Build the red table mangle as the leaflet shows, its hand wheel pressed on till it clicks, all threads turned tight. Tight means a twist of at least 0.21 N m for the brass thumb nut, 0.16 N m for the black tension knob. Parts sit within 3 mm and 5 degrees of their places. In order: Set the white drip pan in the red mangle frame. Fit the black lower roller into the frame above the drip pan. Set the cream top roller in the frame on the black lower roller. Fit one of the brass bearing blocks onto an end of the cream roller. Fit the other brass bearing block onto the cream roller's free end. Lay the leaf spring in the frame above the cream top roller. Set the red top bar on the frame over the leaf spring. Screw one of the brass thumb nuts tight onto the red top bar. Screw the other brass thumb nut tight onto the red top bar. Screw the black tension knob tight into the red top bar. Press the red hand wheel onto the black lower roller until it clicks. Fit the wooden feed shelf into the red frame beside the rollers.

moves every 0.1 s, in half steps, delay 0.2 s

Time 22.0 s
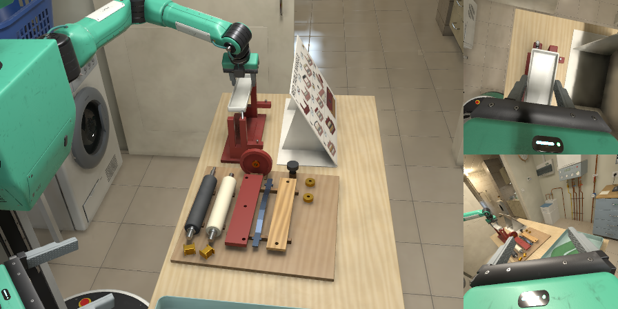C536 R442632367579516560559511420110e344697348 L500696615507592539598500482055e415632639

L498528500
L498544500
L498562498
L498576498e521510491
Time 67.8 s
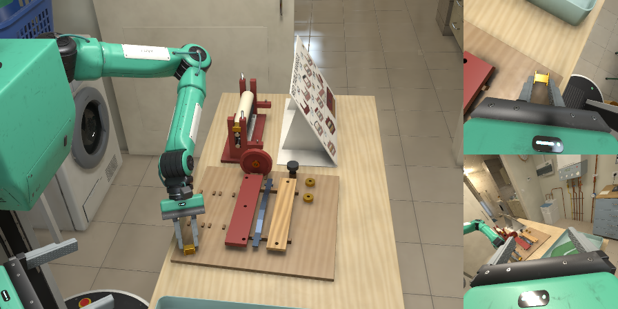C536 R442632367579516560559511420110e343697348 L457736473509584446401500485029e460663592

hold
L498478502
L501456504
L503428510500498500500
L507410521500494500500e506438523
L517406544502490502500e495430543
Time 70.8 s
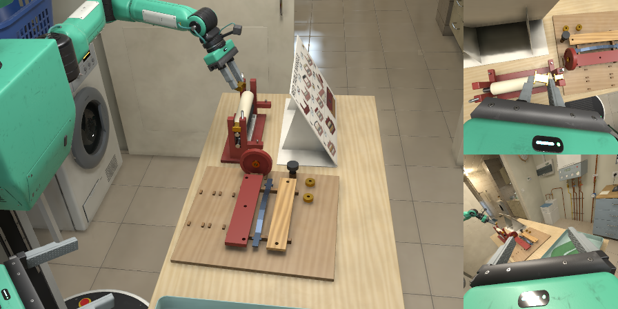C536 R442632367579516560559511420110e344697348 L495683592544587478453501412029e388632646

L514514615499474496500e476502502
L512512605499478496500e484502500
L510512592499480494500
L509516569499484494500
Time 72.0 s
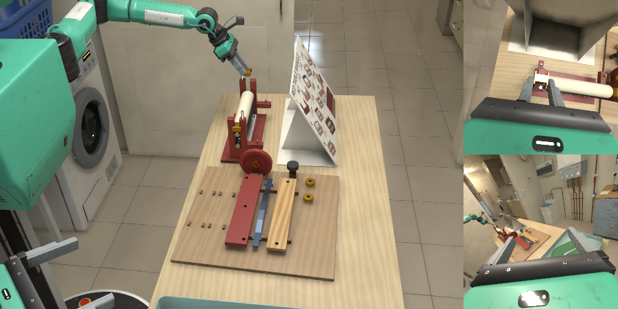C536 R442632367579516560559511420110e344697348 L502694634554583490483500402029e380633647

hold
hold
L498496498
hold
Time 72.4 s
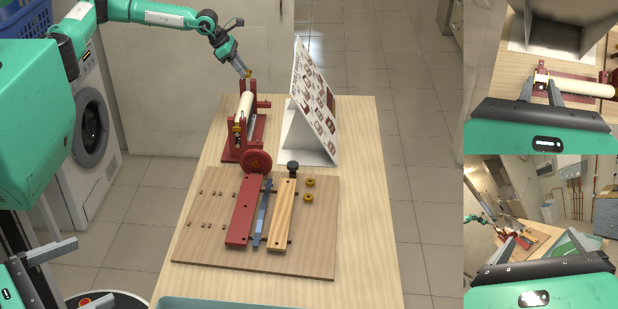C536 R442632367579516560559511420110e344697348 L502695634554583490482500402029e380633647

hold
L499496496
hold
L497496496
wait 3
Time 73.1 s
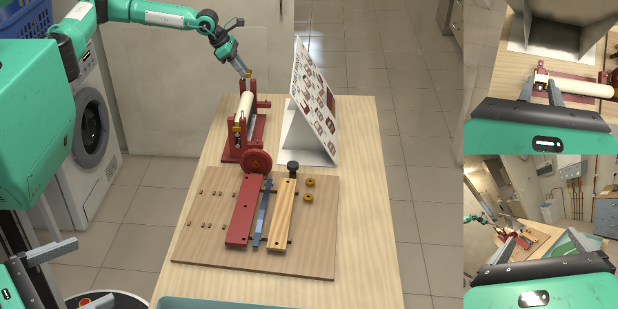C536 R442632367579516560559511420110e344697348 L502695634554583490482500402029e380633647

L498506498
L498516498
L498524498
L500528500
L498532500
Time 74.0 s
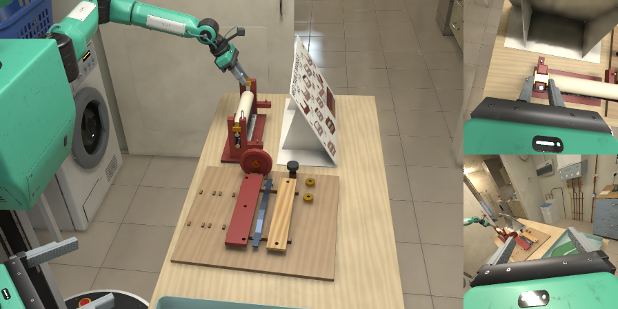C536 R442632367579516560559511420110e344697348 L502704633554583490482500402029e382633646

L498512498
L498504498
hold
hold
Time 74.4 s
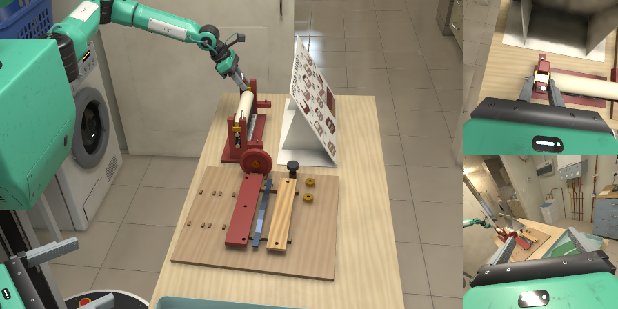C536 R442632367579516560559511420110e344697348 L502709633554583490483500402029e384633646

hold
L498496498500500500510
L498496498500500500509
hold
hold
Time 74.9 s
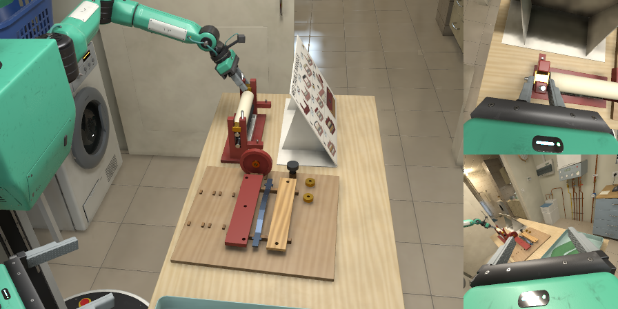C536 R442632367579516560559511420110e344697348 L502709633554584490483500402037e384633646

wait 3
L498478500
L498456500
L498430498
L499410496e482506501
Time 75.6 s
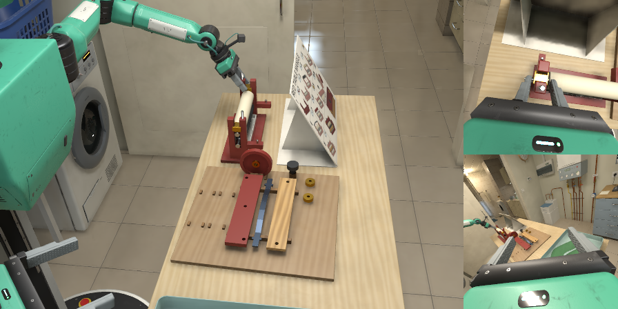C536 R442632367579516560559511420110e344697348 L502708633554584490483500402038e383633646

L497394492500502500500e484506498
L493390483500506502497e490506500
L486400462503514504500e496500501
L478416439503522506500e504502499
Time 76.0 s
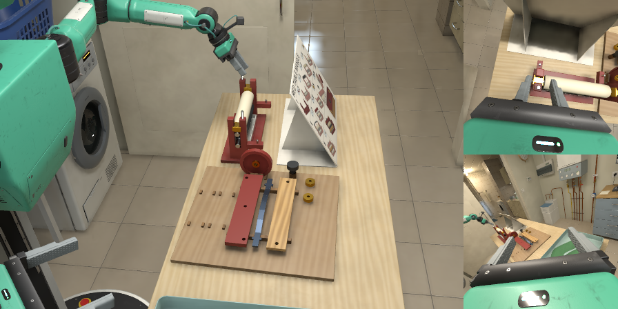C536 R442632367579516560559511420110e344697348 L502691633554584490482500402038e379633647

L471438415505530507500e508504499
L466462400505536509497
L467484390505540509500
L470498385503542510500
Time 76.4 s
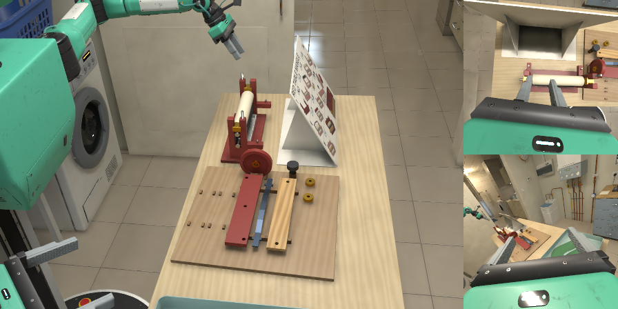C536 R442632367579516560559511420110e343697348 L497673621549586485468502405035e379634647

L478508384501542508500
L489516386501542506495
L499526387501542506500
L507534390499540504500
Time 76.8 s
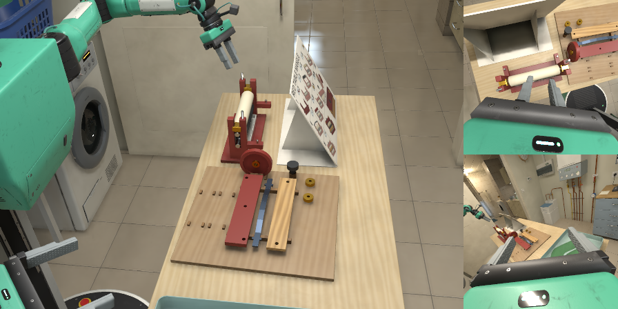C536 R442632367579516560559511420110e343697348 L492672598538589475442502419032e385633646

L512540393499538504500
L514542397498536502497
L517542398496534501500
Re500502500 L516542396494536501500e590498468
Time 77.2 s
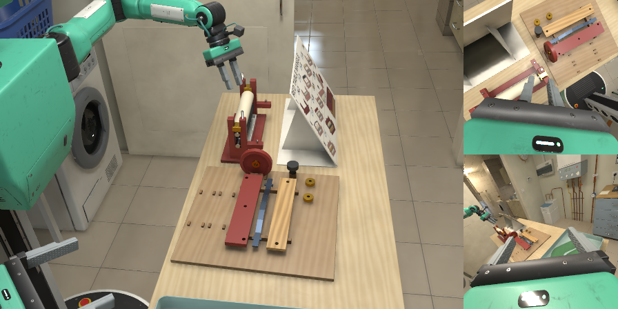C536 R442632367579516560559511420110e343697348 L493679575526590466421500439027e400631644

L519540398494536501500
L519540398496536499496
L517542398494534499500
L517540398494534499500
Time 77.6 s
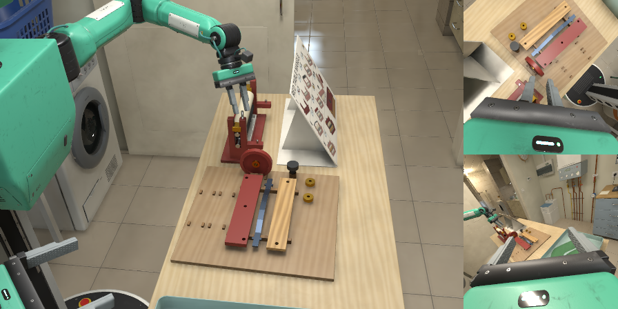C536 R442632367579516560559511420110e343697348 L497688553515590458408497462024e419631637

L519540400491534497500e584518441
L519542398491536497500e583518435
L517542398490534498500
L517540400490534498500
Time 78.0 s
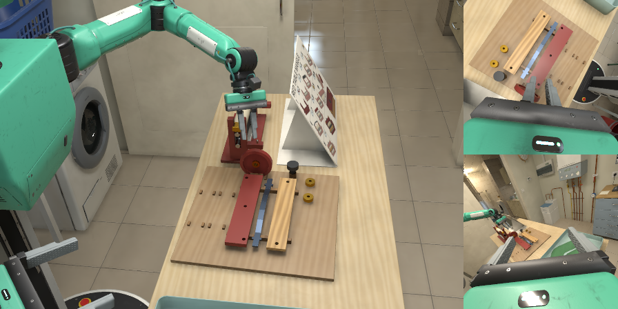C536 R442632367579516560559511420110e343697348 L502697532504588452401497486020e437635626

L517536410489530496500
L512536423489526496500
L508536446491518497500
L503534467495510497500
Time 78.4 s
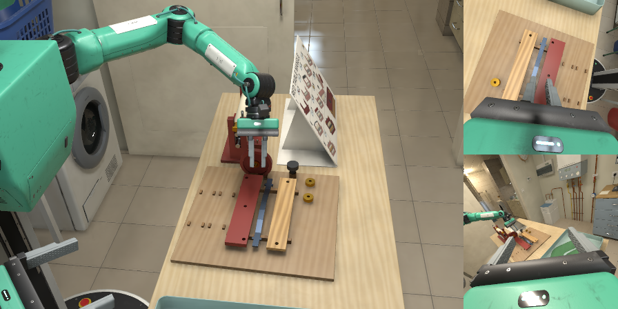C536 R442632367579516560559511420110e344697348 L506706511492584446401498511020e452641612

L502530486498504498500
L499524496
L500516498
L498512500500502498500
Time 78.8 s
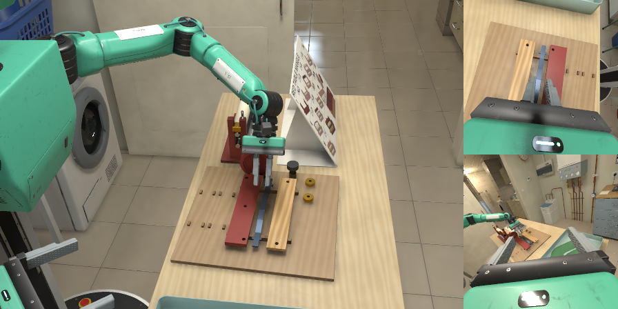C536 R442632367579516560559511420110e344698348 L507713502489582444402500520020e456647605

L498508500
L498506502500500500500
hold
hold
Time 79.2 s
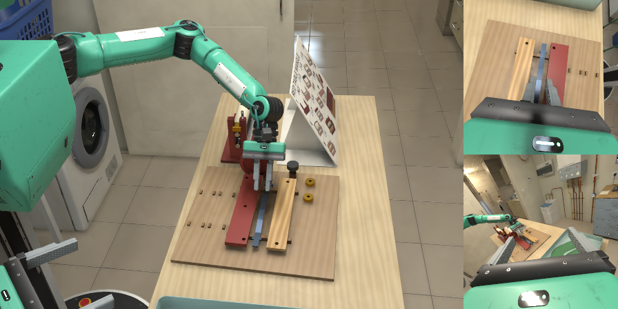C536 R442632367579516560559511420110e344698348 L507716502488582444402501522020e457649604

hold
hold
hold
L499500504
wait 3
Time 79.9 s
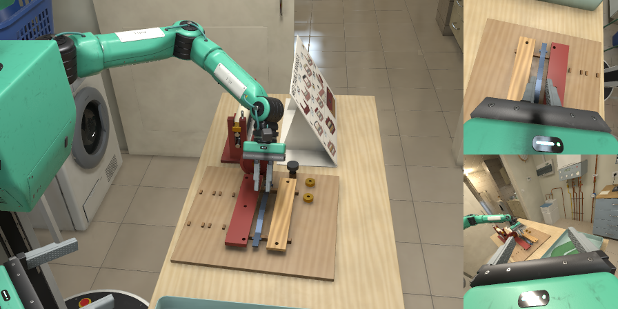C536 R442632367579516560559511420110e344698348 L507717502488582444402501521020e457649604

L498516500
L498534498
L498554498
L498560500e504526483
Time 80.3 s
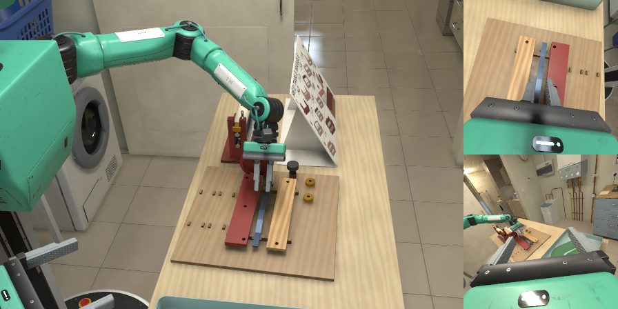C536 R442632367579516560559511420110e344698348 L507718502488582444402501521020e457649604

L496552501e504524483
L496534501e500518490
L498516502e501510494
hold
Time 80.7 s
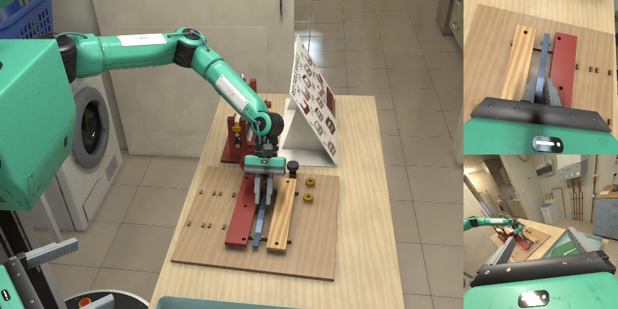C536 R442632367579516560559511420110e343697348 L507729502488582444402500521020e457655601

hold
L498498500
L498498500500500500480
hold
hold
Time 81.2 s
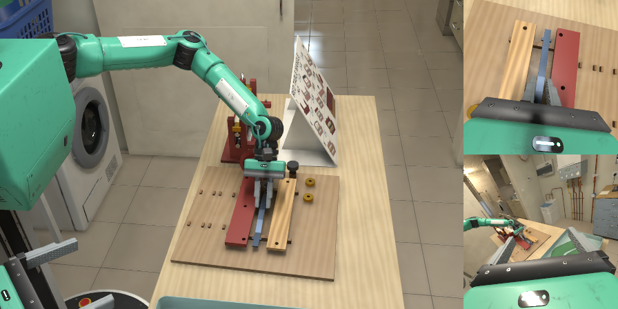C536 R442632367579516560559511420110e343697349 L507732502488582444402500521020e457656600

hold
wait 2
L498480500
L498458502
L499430506
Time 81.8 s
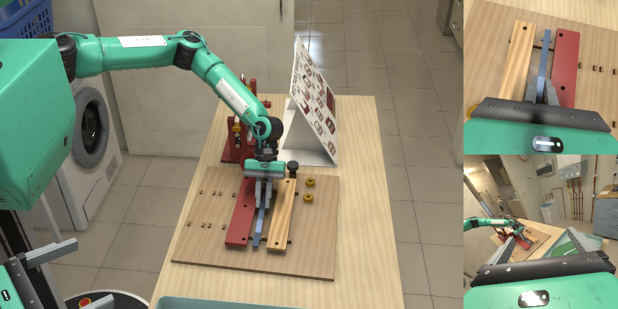C536 R442632367579516560559511420110e343697349 L507732502488582444402500521015e457656600

L496412515
L496402529
L495400545e480452540
L494410564e467456550
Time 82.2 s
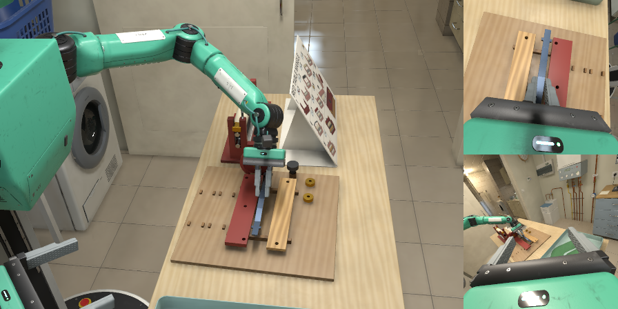C536 R442632367579516560559511420110e343697349 L507719503488582444402501521015e456650604

L492422578e460466553
L490438591e452472556
L489448597498498500500
L489454601
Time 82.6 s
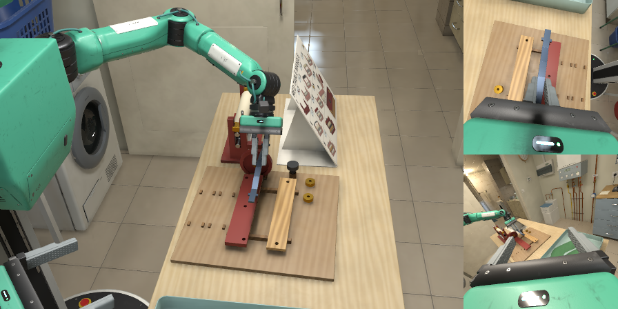C536 R442632367579516560559511420110e343697349 L506701515489582444402501521015e449641614

L487458603
L488462605
L490464605502498500500
L490468605
